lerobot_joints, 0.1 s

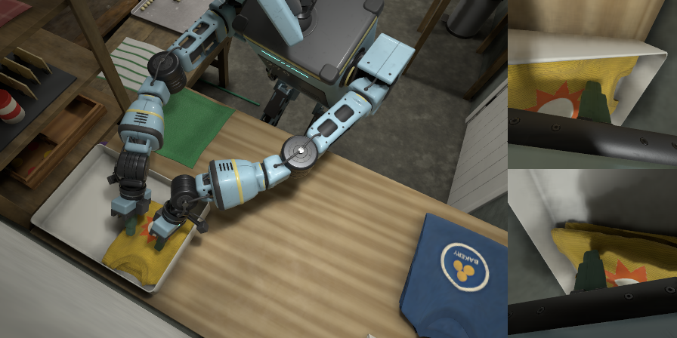R joints 114 7 -87 38 76 -49 -67, 802 -76 44, 57 23 -79, -78 -13 -61, 0. L joints 113 -3 -84 37 55 -57 -36, 783 18 40, 61 -5 -79, 79 12 60, 0. Torso joints 340. Base. Camera 841 346 991, -39 -25 -89, -60 80 4
{"right_j1.pos": 114.5, "right_j2.pos": 6.6, "right_j3.pos": -86.5, "right_j4.pos": 38.5, "right_j5.pos": 75.5, "right_j6.pos": -48.7, "right_j7.pos": -67.0, "right_grip.pos": 0, "left_j1.pos": 113.1, "left_j2.pos": -3.3, "left_j3.pos": -83.8, "left_j4.pos": 36.8, "left_j5.pos": 55.1, "left_j6.pos": -57.5, "left_j7.pos": -36.2, "left_grip.pos": 0, "t1.pos": 340.1, "forward.pos": 0.0, "left.pos": 0.0, "turn_left.pos": 0.0}

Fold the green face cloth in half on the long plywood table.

{"right_j1.pos": 117.0, "right_j2.pos": 7.5, "right_j3.pos": -89.0, "right_j4.pos": 40.1, "right_j5.pos": 78.7, "right_j6.pos": -50.3, "right_j7.pos": -66.4, "right_grip.pos": 0, "left_j1.pos": 114.3, "left_j2.pos": -1.8, "left_j3.pos": -82.8, "left_j4.pos": 39.7, "left_j5.pos": 56.2, "left_j6.pos": -59.6, "left_j7.pos": -36.4, "left_grip.pos": 0, "t1.pos": 337.9, "forward.pos": 0.0, "left.pos": -0.2, "turn_left.pos": 0.0}
